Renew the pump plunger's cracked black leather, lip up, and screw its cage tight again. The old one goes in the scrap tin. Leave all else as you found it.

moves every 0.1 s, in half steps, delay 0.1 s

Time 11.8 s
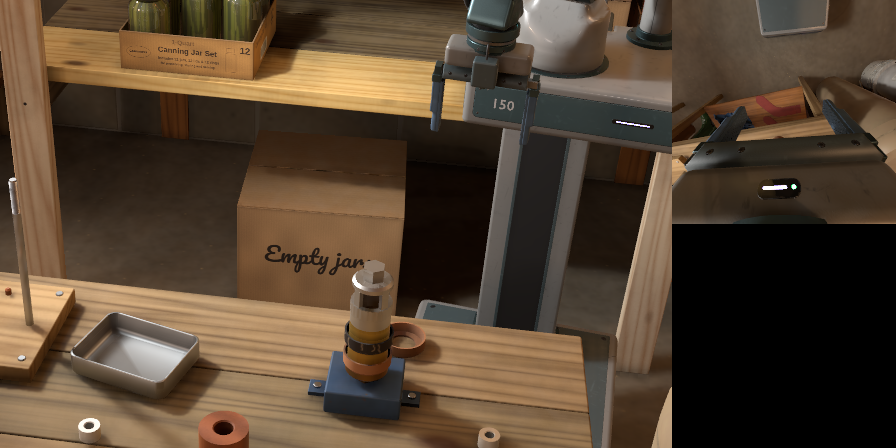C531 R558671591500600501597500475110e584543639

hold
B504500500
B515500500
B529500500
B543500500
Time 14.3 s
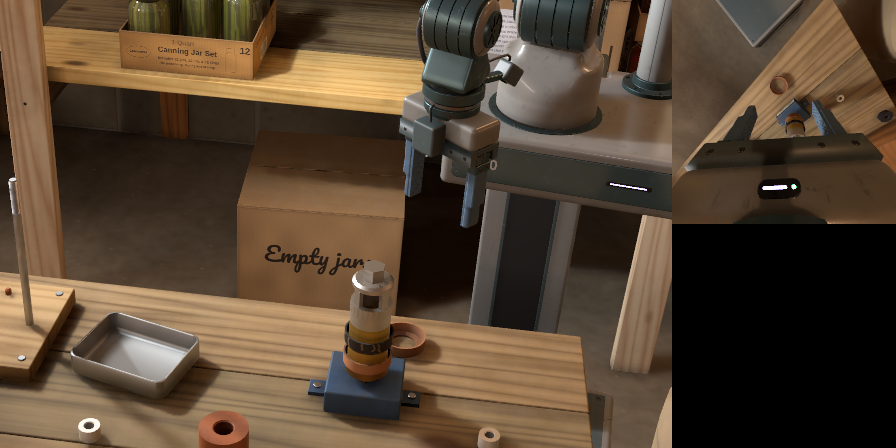C531 R538666533500600501554501416080e572545585

R480482474500596500500
R480482474498596501500
R480484476498594501500
R480484476500594500500
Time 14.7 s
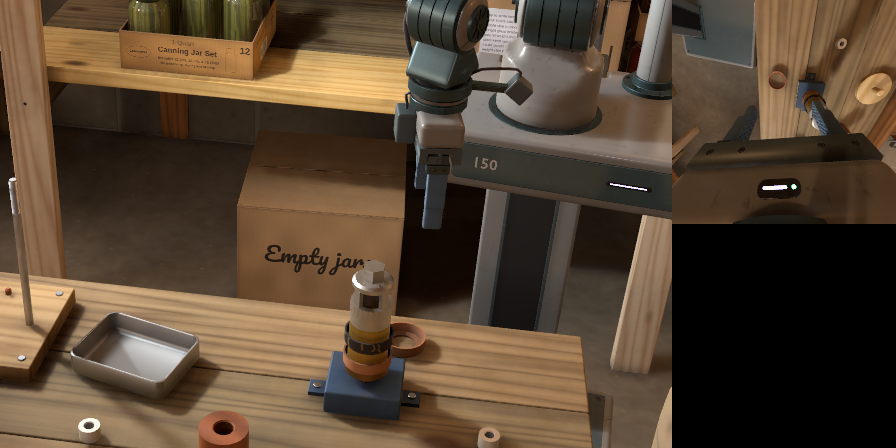C531 R533662528500600500486500401080e574546581

R481486478500596500500
R480486476500596500500
R482486475500596500500
R482486475500594500500
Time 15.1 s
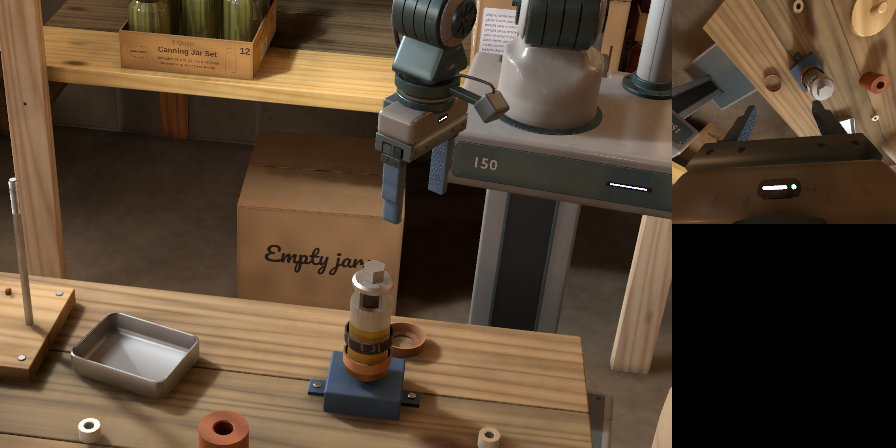C531 R529659522500600501425501434080e576548576

R480488474498594501500
R478490475498594501500
R477494473499596498500
R477496469499594498500
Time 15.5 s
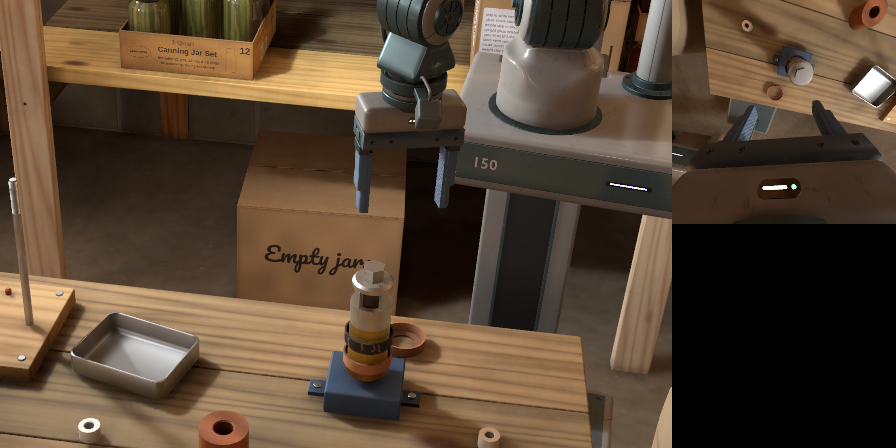C531 R525657517500600500400500499080e578552569

R474500466500594500500
R474504466500592500500
R474510466500582500500
R474516468500568500500e513544446
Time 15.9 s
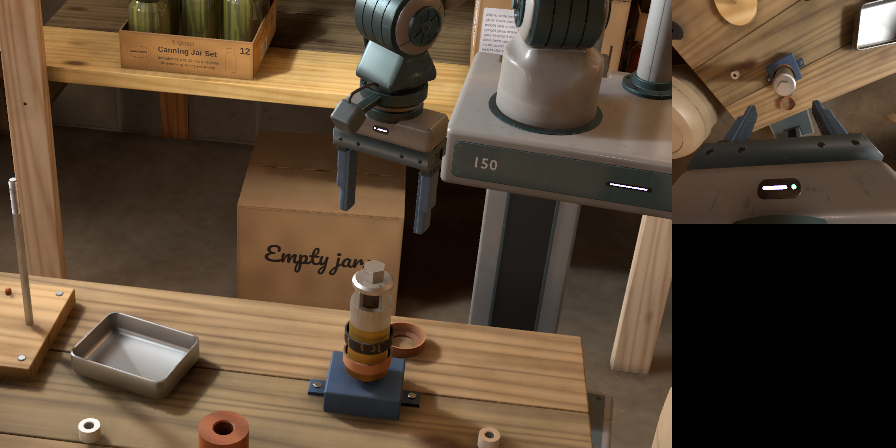C531 R519658510500600500420500560080e580559559

R483512481500540500500e513532461
R495504494500514500500
R498498501498502501500
hold
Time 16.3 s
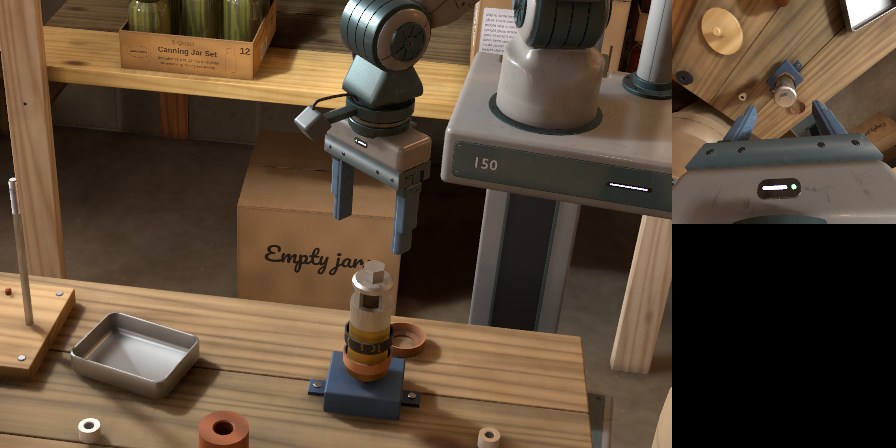C531 R517659507500600500433500574080e581563554

hold
R507520506500500500492e511510491
R511538510e518518481
R511554510e512522477
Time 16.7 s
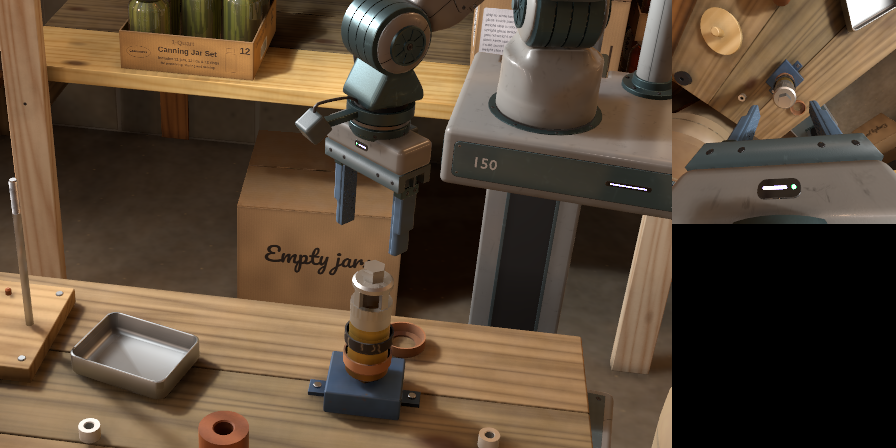C531 R518663508500600500433500574072e583565552

R505562506
R502566505
R501566502
R500564500
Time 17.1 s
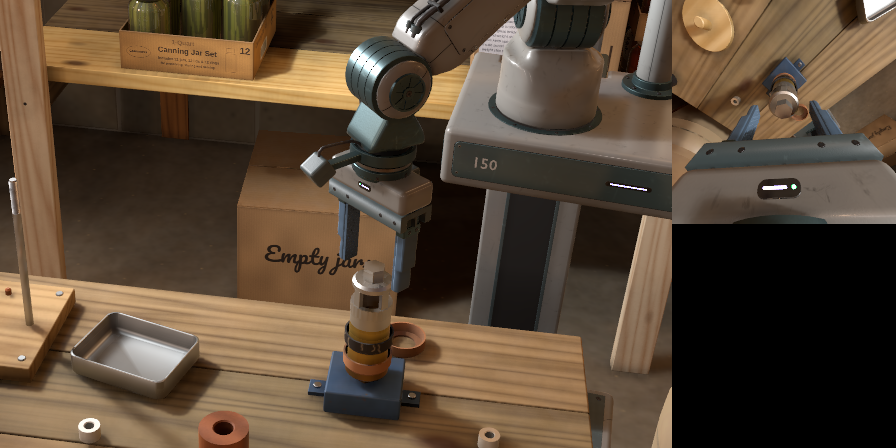C531 R519677509500600500433500574072e582570547

R500560500
R500544500
R502528499
R500514500
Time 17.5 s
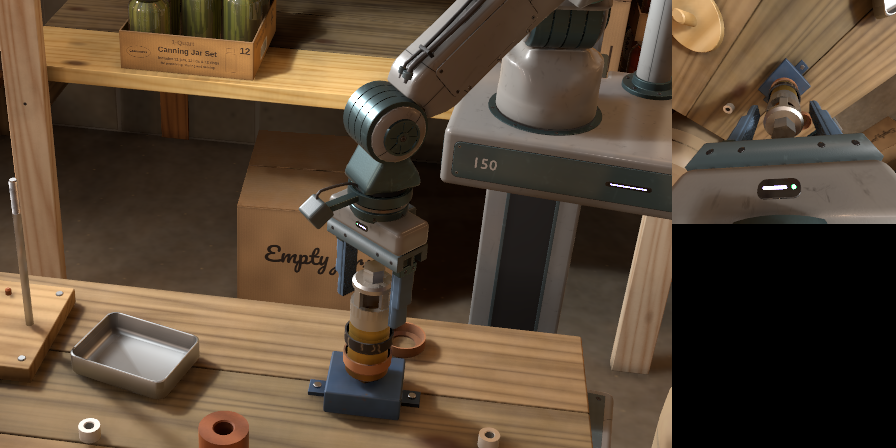C531 R519687509500600500433500574072e580575544

hold
hold
hold
R500500500500500500464
R500500500
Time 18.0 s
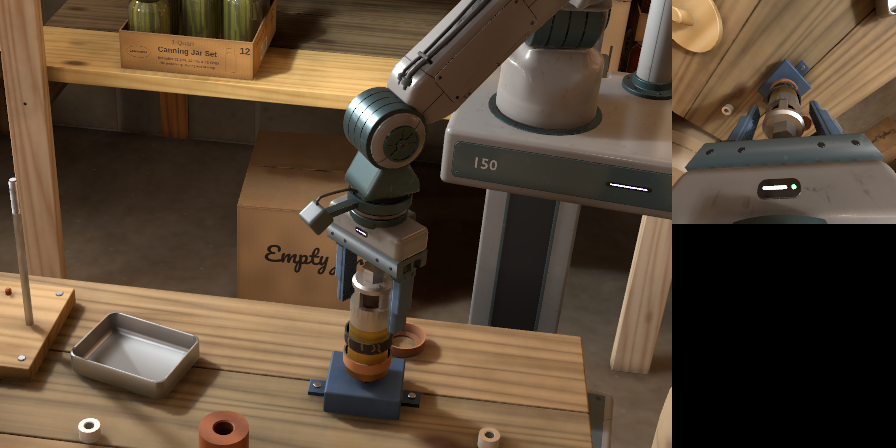C531 R519687509500600500433500574071e580575543

hold
hold
R500498500500476500500
R500498500500434500500
